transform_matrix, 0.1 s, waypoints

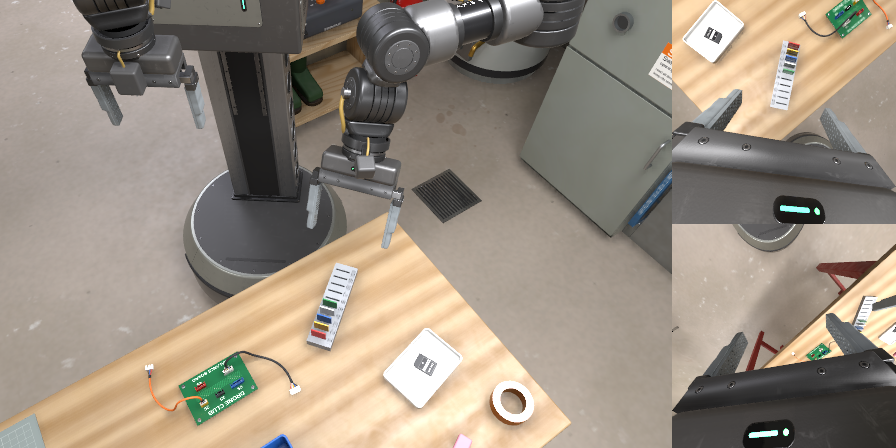R 457 8 274, 0 0 -100, 0 100 0, 110. L 536 287 126, 50 -13 -86, -26 -97 0, 110. Camera 985 288 790, -57 -3 -82, -5 100 0
right matrix: -1.000 0.000 0.000 0.457 0.000 1.000 -0.001 0.008 0.000 -0.001 -1.000 0.274; gripper: 0.110
left matrix: 0.828 -0.259 0.497 0.536 -0.224 -0.966 -0.130 0.287 0.514 -0.003 -0.858 0.126; gripper: 0.110

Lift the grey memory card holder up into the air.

right matrix: -1.000 0.001 0.001 0.457 0.001 1.000 0.000 0.008 -0.001 0.000 -1.000 0.274
left matrix: 0.833 -0.248 0.495 0.536 -0.209 -0.969 -0.135 0.287 0.513 0.009 -0.858 0.122; gripper: 0.070
